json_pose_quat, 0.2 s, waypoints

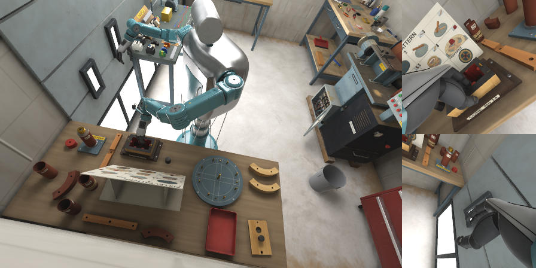R 381 -459 1061, 0 -1 -100, 98 17 0, 45, tips 15 17 125, 21 77 126, 4 77 125. L 496 88 918, 3 1 -100, -64 -77 -3, 14, tips 16 -33 125, 21 -61 126, 4 -62 126. Base. Camera 577 704 1877, -36 -42 -83, -86 50 11
{"right": {"position": [0.381, -0.459, 1.061], "rotation": [0.001, 0.643, 0.766, -0.003], "gripper": 0.045, "thumb": [0.015, 0.017, 0.125], "index": [0.021, 0.077, 0.126], "middle": [0.004, 0.077, 0.125]}, "left": {"position": [0.496, 0.088, 0.918], "rotation": [0.009, -0.940, 0.340, -0.014], "gripper": 0.014, "thumb": [0.016, -0.033, 0.125], "index": [0.021, -0.061, 0.126], "middle": [0.004, -0.062, 0.126]}, "base": [0.000, 0.000, 0.000]}

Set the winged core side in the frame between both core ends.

{"right": {"position": [0.381, -0.460, 1.061], "thumb": [0.016, 0.017, 0.125]}, "left": {"rotation": [0.009, -0.940, 0.339, -0.013], "gripper": 0.016, "thumb": [0.016, -0.031, 0.125], "index": [0.021, -0.063, 0.126], "middle": [0.004, -0.063, 0.126]}}
